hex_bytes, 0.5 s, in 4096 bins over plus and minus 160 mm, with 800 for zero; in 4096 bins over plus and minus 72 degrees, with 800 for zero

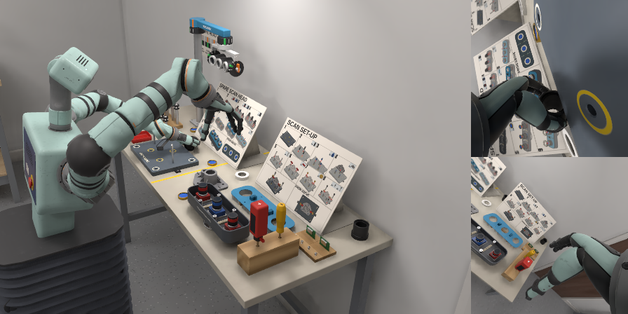R -34 482 1076, 0 100 1, 86 0 50, 81, tips 13 -10 103, 18 89 104, 3 90 105. L -201 917 1917, 20 63 75, -96 0 26, 45, tips 13 -9 105, 17 -66 105, 3 -67 105. Base. Camera 1746, 1 46 89, 100 -1 0

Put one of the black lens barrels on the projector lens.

8038048018008008000008008008008008008008008008007587FF76D7FC80B7FA9E9800800800800800800800800800800800800
